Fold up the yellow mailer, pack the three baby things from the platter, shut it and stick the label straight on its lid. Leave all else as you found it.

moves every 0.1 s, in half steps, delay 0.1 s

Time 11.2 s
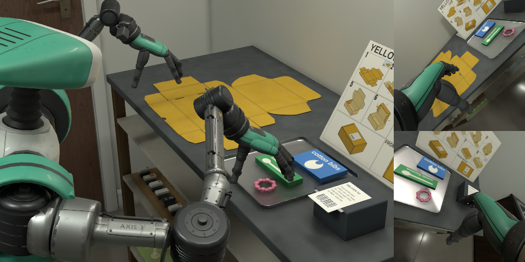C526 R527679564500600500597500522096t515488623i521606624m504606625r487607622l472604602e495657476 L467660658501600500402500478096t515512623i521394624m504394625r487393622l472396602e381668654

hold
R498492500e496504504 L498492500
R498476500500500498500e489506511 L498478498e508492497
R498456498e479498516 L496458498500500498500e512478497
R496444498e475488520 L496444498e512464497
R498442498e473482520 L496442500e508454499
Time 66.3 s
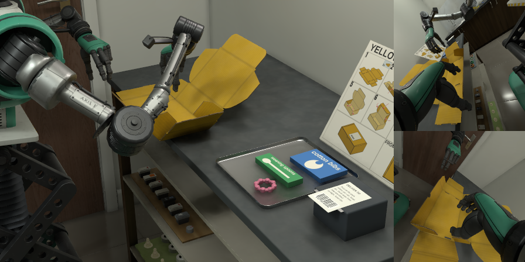C526 R475669680496600507464492593056t515511624i521582625m504582625r487582622l472585609e455660585 L413686730521595476439532572091t516506624i524400626m506400625r490460566l478461560e315666749

R499528564488498495500 L440584506502474506500
R501548538 L462588503507472510500
R501560516498500498500 L476584502509472511500
R500562502 L482574501509476511500
R500548498 L486556501509482509500
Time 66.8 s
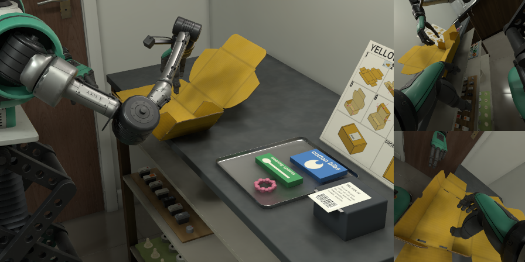C526 R474679691499600499463500593056t515511624i521582625m504582625r487582622l472585609e458660598 L401707731520597484422526557091t516506624i524400626m506400625r490460566l478461560e297669726

R500528498 L492530501504490506500
R500508500 L496508500502496502500
hold
L500500500
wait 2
R498498500
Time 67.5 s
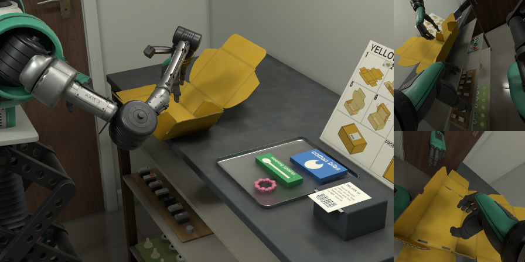C526 R474684691500600500463500593056t515511624i521582625m504582625r487582622l472585609e456663597 L399713731518598488418521553091t516506624i524400626m506400625r490460566l478461560e295669722

R496496498
hold
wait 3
Lt499501500i499498500m500499500r500500501
Lt499503499i498497499m500497500r500503513l501502506
Lt500504499i498496499m499495500r497486542l501498528
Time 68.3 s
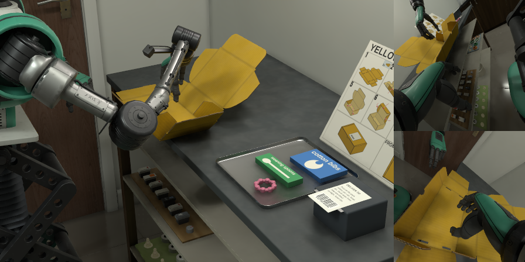C526 R474683690499600500463500593056t515511624i521582625m504582625r487582622l472585609e456663597 L399713731518598488418521553092t515507624i524399625m506400625r490460566l478461560e295669722

Lt500504499i498496499m498495500r496452553l497472546
Lr496438536l492443537
Lr500454511l493444513
Lt500501500r501477499l497464494
Lr501489498l500488495
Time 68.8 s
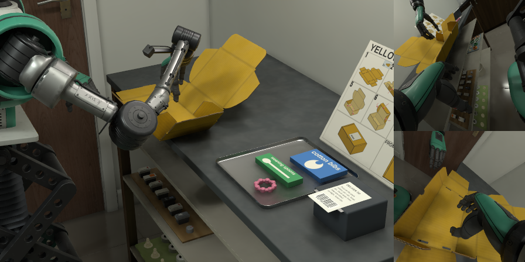C526 R474683690500600500463500593056t515511624i521582625m504582625r487582622l472585609e456663597 L399713731518598488418521553096t515512623i521394624m504394625r486404623l472411609e295669722

Lt514488501i501491496m500489498r500491498
Lt519482502i502494497m500484495r498485494l498493496
Lt517467502i502494497m500484495r497485494l497496497
Lt512466498i502493497m500484493r498485493l496496497
Lt509462492i501493497m500486494r498486491l496494496
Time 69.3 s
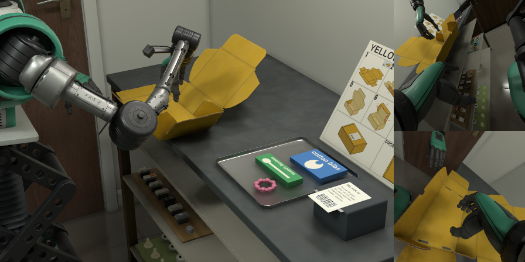C526 R474683690499600500463500593056t515511624i521582625m504582625r487582622l472585609e456663597 L399713731518598488418522553092t533492626i523391623m504379621r485382617l470395602e295669722

Lt505463487i501494497m500489495r499486490l496491493
Lt502466482i500494497m500492496r499489492l498492494
Lt498469477i500494496m500493496l498494494
Lt496474475i500494496m500494496r500497497l498494493
Lt498483480i501494496m501495497l498496496
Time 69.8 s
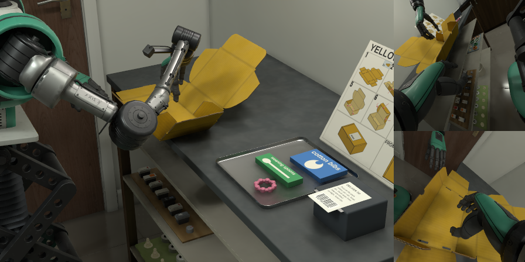C526 R474683690499600500463500593056t515511624i521582625m504582625r487582622l472585609e456663597 L399713731518598488418522553047t542434605i524382619m504360613r483362605l465384593e295669722

Lt505491485m501496497
Lt508495491i501494496m500496498l499496496
Lt508496492i500494496m500498499
R500504500 Lt507496491i500494496
R500524500 Lt506496491i500494496
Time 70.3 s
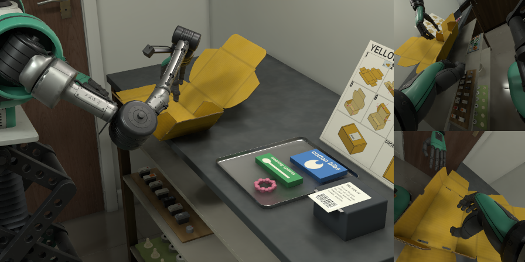C526 R474683690499600500463500593056t515511624i521582625m504582625r487582622l472585609e456663597 L399713731518598488418522553034t548415580i524379617m504353608r483361603l463379588e295669722

R500546500 Li501494496
R500558498 Li501494496
R500560498 Li501494496
R500562500 Li500495496
R500560500 L504498502i500495495
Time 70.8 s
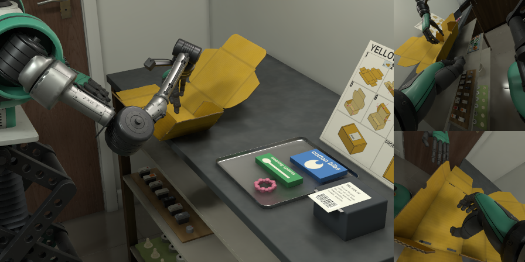C526 R474694690499600500463500593056t515511624i521582625m504582625r487582622l472585609e453666595 L399713731518598488418521553034t554411571i525371611m504354609r483361603l463378588e295669722

R500548500 L519498507i500495495
R500534498 L535494515i501494494
R500528500 L546480529502506506500
R500524500 L549464536507512510500
R500524498 L553454534511516513500
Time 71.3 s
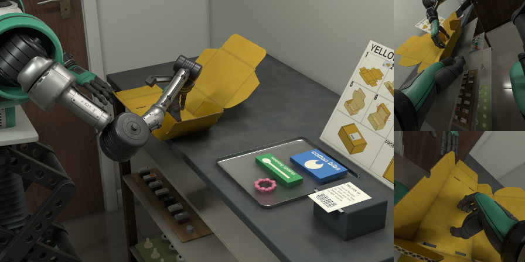C526 R473704691499600501463499593055t515511624i521581625m504581625r487582622l472585609e451669595 L405712734516598488418520554038t554411571i526362603m504354609r484361603l463378588e301671729

Rt500501501 L560454524511518513500r499501502
L567458513511522513500r498502503
Rt501502501i499502501 L573464505511528511500r497501502
Rm499502501 L574474498511532509500t499500500r498499499
L576482492511534507500m498497497r500498498
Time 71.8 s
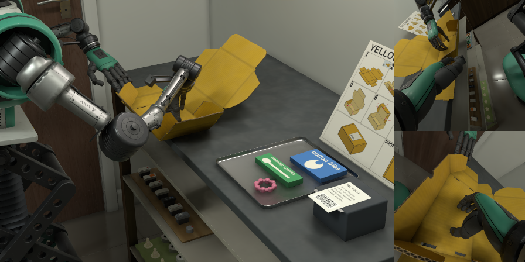C526 R473704691500600501463499593055t515511624i521580625m504581625r487582622l472585609e451669595 L420701740503600496428505570037t554411571i526362603m505355610r482363606l463378588e322667753

R502526496498500500500i499503500 L575494484508532505500m498495495r501498498
Rt501503500 L573502479506532504500m497494494
Ri500504500 L564510471506532502500m498495495r501499499
L556514468506532502500t499500500m501501501
L538518465506530502500i500499499m502503504
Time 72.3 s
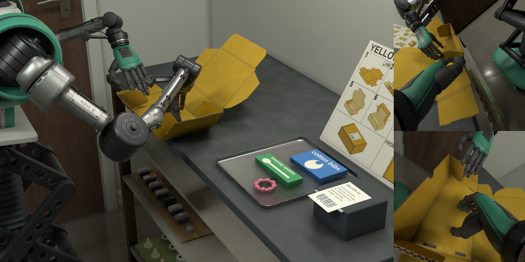C526 R473704691500600501463499593055t515511624i521581625m504582625r487582622l472585609e451669595 L437700736498600503452496587040t553411571i526362603m502349604r483361604l463378588e349669757

Rm500501501 L519518464504526502500t499500499i500498498m502504503
Rt501503500 L506516469504522500500m501502502
Ri500504500 L500514478504516500500t499501499
L501508488502508500500i501500500
Lt501500500i501501501
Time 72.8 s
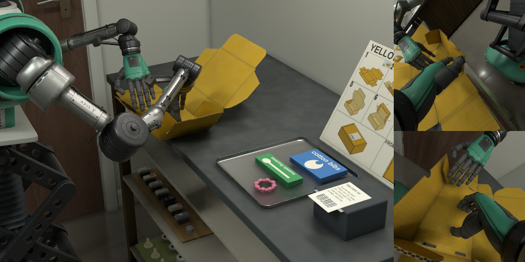C526 R473704691500600501463499593055t515511624i521581625m504582625r487582622l472585609e451669595 L441704728498600508472491596039t552411570i525360601m504353608r483360603l463378588e359671754

Rt502503501i499504501 Lt502500501i502503503
L502502502i503503504
Li503504504
Li503504504
Rm500500501 Lt501500500i502503503
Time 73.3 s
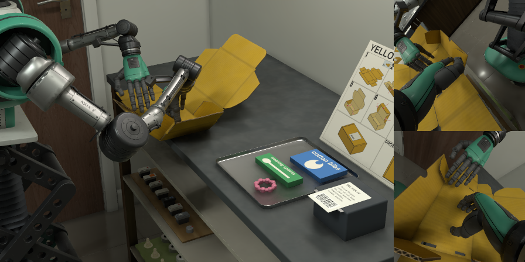C526 R473704690500600501463499593055t515512625i521582626m504583625r487582622l472585609e451669595 L441704727498600508472492596038t553411571i526362603m504353608r483360603l463378588e359671754

Rt502502500 Lt502499500i501502501
L503494510500496500500t501499500i500499498
Ri500504500 L502476526498486500500t499500500i499496495
L505454546496480498500i498496495
Rt502502500m500500501 L511436565494480498500i498497497
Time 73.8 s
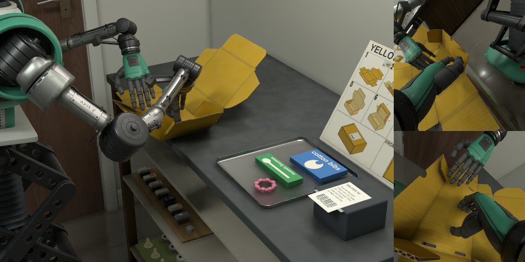C526 R473704691500600501463499593055t515512625i521582626m504582626r487582622l472585609e451669595 L441702729498600507468492595038t555410571i526362602m504353608r483360603l463378588e358670755

Ri499504499 L512438585492482499500i499500501
L508462608492484499500t501500500i501502503
Rt501503500 L503494620494486496500t502500501
Ri501498501m499500501 L499516626494486496500
Ri501497501 L507528620494484496500t499500500
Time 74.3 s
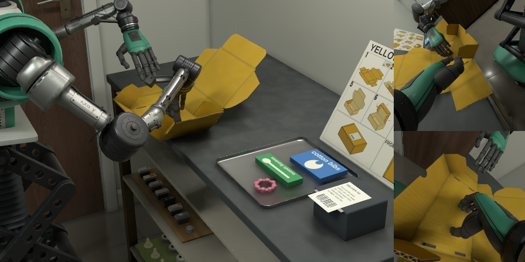C526 R473704691500600501463499593058t515511624i520585625m504582625r487582622l472585609e451669595 L442691752500600501454499589039t555411571i526361602m504353608r483360603l463378588e357664760

Rt501503500i501499500m499500501 L524536605494484496500
Rt500507500i500497500m500499500 L546540581494486496500
Rt501512499i500494500m500498500 L566542553496488496500
Rt501515499i500492500m500497500 L579542536496490496500t501500500
L584544528496490496500t502500500
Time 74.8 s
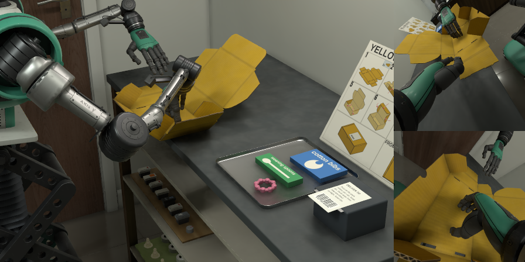C526 R473704691500600501463499593057t515511624i521585625m504581625r487582622l472585609e451669595 L449700776504600494443507582038t554411572i526361602m504353608r483360603l463378588e366661760

Rt501512499i500493500 L581542514498492496500
Rt500509500i500494500m500499500 L571540489500494498500t499500500
Rt500506500i500495500 L554532466502496498500
Rt500504500i500496500 L526522450
Rt500502500m500501500 L494504452502496500500
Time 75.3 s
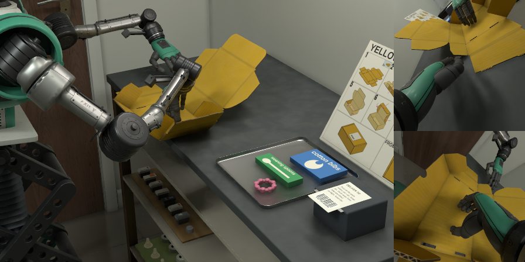C526 R473704691500600501463499593054t515514624i521584625m504580625r487582622l472585609e451669595 L466709776506599491438511578038t554411572i526361602m504353608r483360603l463378588e385656754

Ri500497500 L465482466502494502500t501500500
Rt500501500 L446468478504492504500t502500500
Rt500501500 L438466477504492506500i501501501
Ri500498500 L439468468504490506500t499500500
L443470460504490506500
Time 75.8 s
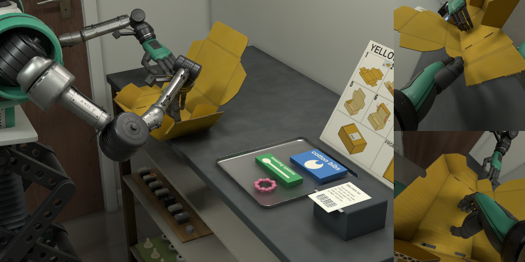C526 R473704691500600501463499593054t515513624i521584625m504580625r487582622l472585609e451669595 L457705767505600495433507574038t555411572i525362603m504353608r483360603l463378588e367665756

Rt500500501 L446474450504488506500i502500499
L451480437505482508500i502499498
L462486425505478510500t501500500i502498497
L478490417507476510500t502500500i502497497
L493494412505472508500t501500500i501501502
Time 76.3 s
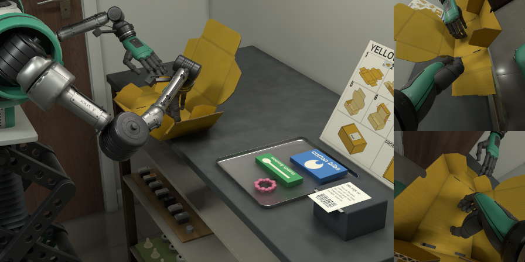C526 R473704691500600500463500593054t515513624i521584625m504580625r487582622l472585609e451669595 L444699753499600501423499564038t554411572i526362602m504353608r483360603l463378588e348668757

L505500407502464506500t499500500i499505505
L519506410500456502500i498503504
L536508421498454500500i499499500
L549510436498456500500i500497498m501500499
L556512450500460500500t501500500m502500499
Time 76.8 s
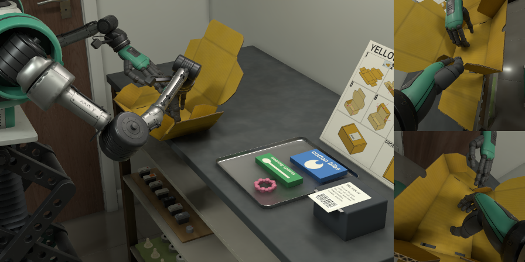C526 R473704691500600500463500593054t515513625i521584625m504580625r487582622l472585609e451669595 L446698731495600502407495535037t554411572i526363605m504353609r483360603l463378588e348674753

L553518460500464500500t501500500i500499498m502499498
L544522471500470500500t500500499i500500499m501497498
L531518482500478500500t499500499m499497498
L518510493t499500500m498499500
Lm497500501
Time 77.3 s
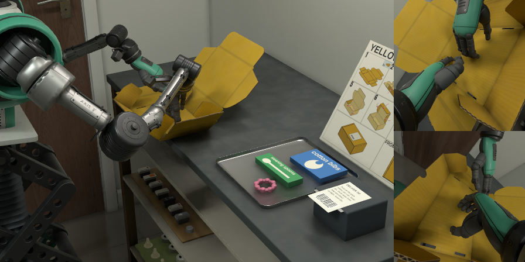C526 R473704691500600500463500593054t515513625i521584625m504580625r487582622l472585609e451669595 L457703722494600500400494507038t554411571i526362603m506352607r483360603l463378588e359680744

Lm497502502
L502502502m497503503
Lt501500500m498504503
Lt502500501m501502501
L504506502m503500498
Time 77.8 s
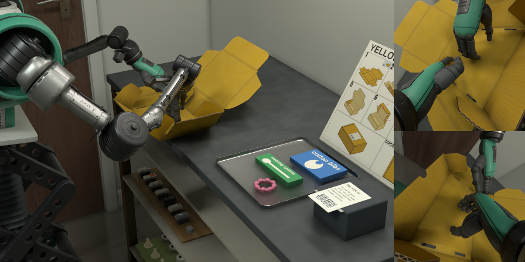C526 R473704691500600500463500593054t515513625i521584625m504580625r487582622l472585609e451669595 L458703721495600500400495506037t554411571i526362603m502354610r483360603l463378588e359680744

L504506504t499500500m505498497
Lm506496496
Lm504496497
Lm501499500
L500500502500502500500t501500500m496502503
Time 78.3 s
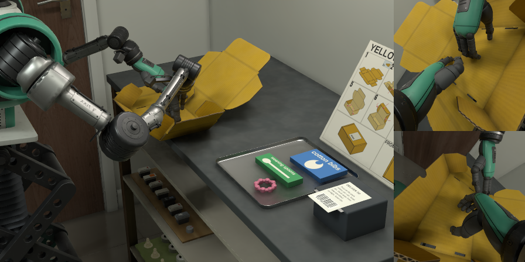C526 R473704691500600500463500593054t515513625i521584625m504580625r487582622l472585609e451669595 L458703722495600500400495506039t554410572i526362603m508351606r483360603l463378588e359680744

R502526496496500500500 L483484511500514500500t502500500m492505505
R502526496494500498500 L458468523500528500500m490506506
L437464539496536494500t499500500m492505505
L426470552493540488500m499500500
L422486562486538477500m505497497e374464529
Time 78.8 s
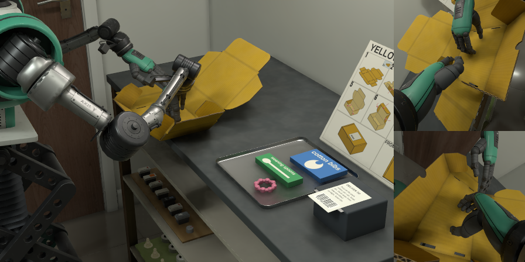C526 R473704691501600500463501593054t515513625i521584625m505580625r487582622l472585609e451669595 L448697727498600500403499525036t554410572i526362603m497357613r483360603l463378588e351676750

L423502568480536467500m506496496e362466506
L427512572477532462500e372474483
L431514571477530462500m502499499e401492465
L427520568477526460500e428516445
L420528558477520460500e442532428
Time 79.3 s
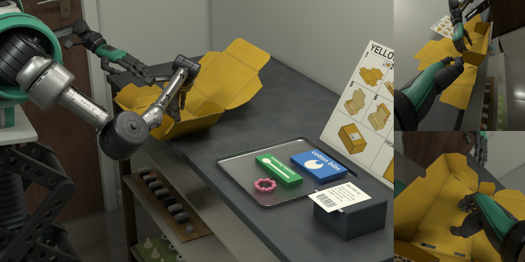C526 R473704691501600500463501593054t515513625i521584625m505580625r487582622l472585609e451669595 L429697743526594481419533549038t554411572i526362603m504353609r483360603l463378588e321669750

L408548531481500461500e434536395
L398570502484480467500
L398594482486464475500
L416608476488456479500
L454624479491458483500
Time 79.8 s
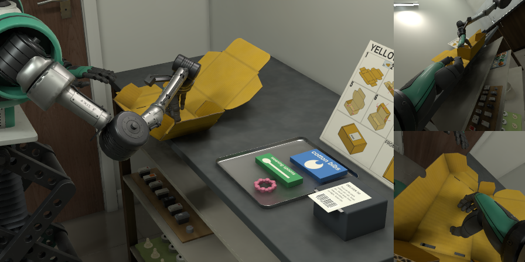C526 R473704691501600500463501593054t515513625i521584625m504580625r487582622l472585609e451669595 L406712746557578474429562534038t554410572i526362603m504353609r483360603l463378588e304677720

L495628488493462486500t501500500e522524424
R502526496 L532598502495474492500t502500501e533524482
L553554514498486498500
L555510518t499500499
L544480519e521512516
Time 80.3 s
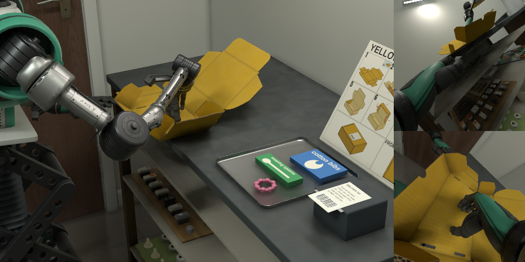C526 R473704691501600500463501593054t515513625i521583625m504580625r487582622l472585609e451669595 L409735745568572485430570514038t555410572i526362603m504353609r483360603l463378588e309684703

L525454516502506504500e500498524
L509434515503516508500e483486541
L503424514503526512500t501500501e479476566
L505424514505532514500t502500501m500499499e486472583
L513424511507536516500t501500501m500499498
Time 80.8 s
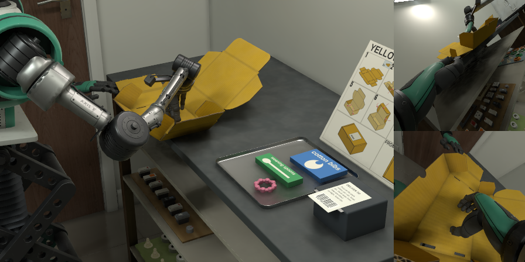C526 R473704691501600500463501593054t515513625i521583625m504580625r487582622l472585609e451669595 L413721749562576479428565525037t554410571i526362603m504354610r483360603l463378588e308683712

L518426505507540516500t499500500m500497496
L526428498507542514500m500495494
L532436494507542512500m500494494
L537442487507542510500m501494495
L541450481507540508500t501500500m501499500
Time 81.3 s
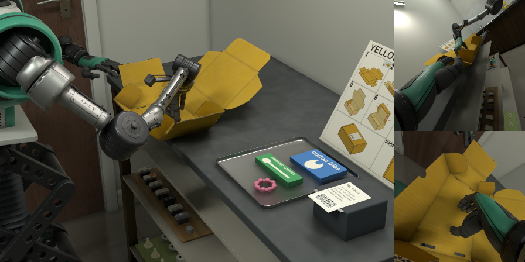C526 R473704691501600500463501593054t515513625i521583625m504580625r487582622l472585609e451669595 L418703749542584466435554553038t554410572i526362603m504351606r483360603l463378588e313675736

L544458471504534506500t502500500m502502503
L545468463502528504500t501500500m502505506
L543480455502522502500t499500499m502506506
L538488451502514500500m501505505
L532494451500508500500m500503502
